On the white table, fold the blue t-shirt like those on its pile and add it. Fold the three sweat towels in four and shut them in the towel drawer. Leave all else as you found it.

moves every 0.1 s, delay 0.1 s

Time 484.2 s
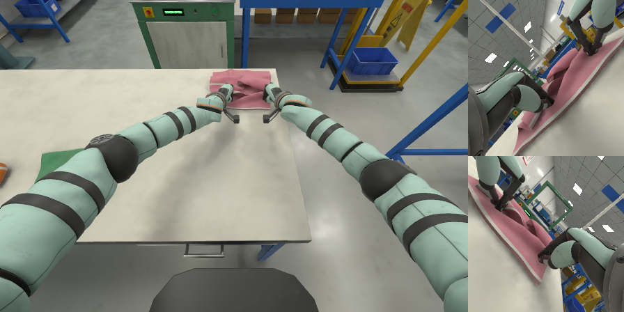C556 R523623400485585551476447581000t511538603i516542605m503540605e570587295 L491623400514585551477553418000t509460602i516463604m501459606e436577302 E500546

Lt505487495
Rt503514494i497488494m501495497
R499500496 L499500495e499498501
R499500491 L499500491
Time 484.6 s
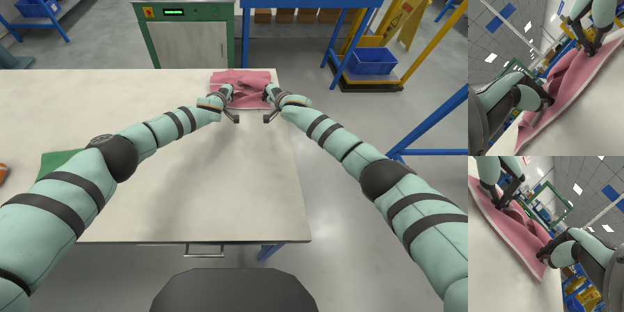C556 R523623400485585551476447581000t512539603i519539604m503540605e570587295 L491623400514585551477553418000t510460603i517463604m504458606e436577302 E500546

R498499486 L498499486
R498499483 L497499482
R498499480 L497500479
R497499477e512510488 L498499477
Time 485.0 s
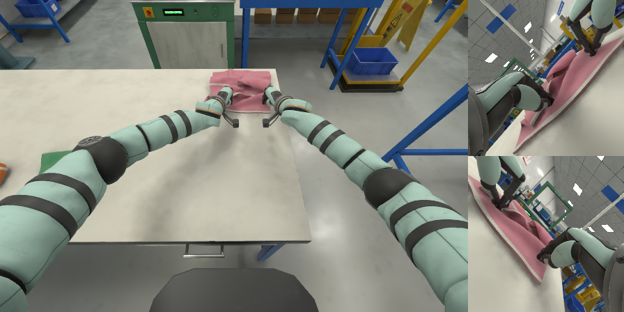C556 R523623394485585551476447581000t511540603i517538604m504541605e575592289 L490623394514585551477553418000t510460603i517463604m504458607e427579300 E500546

R497499476 L497499476
R498499476 L497500476
R497499476 L497499476
R497499476 L497499476e485505494
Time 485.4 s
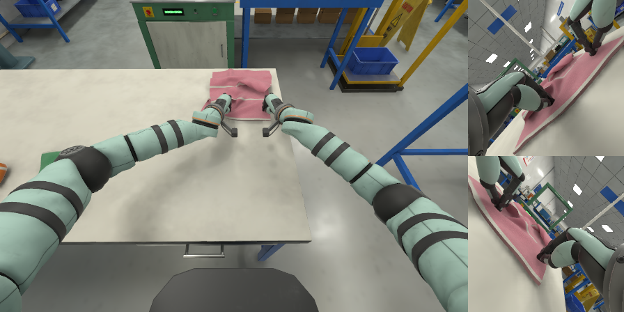C556 R522623385485585551476447581000t511540603i517538604m504541605e579596285 L489623385514585551477553418000t510460603i517463604m504458607e420582298 E500546

R497499477 L497500477e486504494
R497499477 L497500477e488505492
R497499476 L497499476e488506491
R497499476 L497499476e488507492
